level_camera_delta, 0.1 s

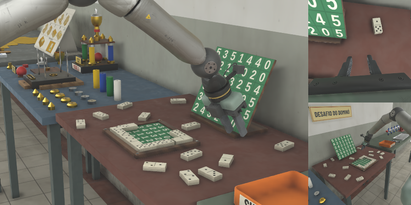R 224 416 1164, 42 88 22, 61 -10 -78, 39. Base. Camera 475, 0 28 96, 100 0 0

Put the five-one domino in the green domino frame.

R557503501505495489500 B500500500
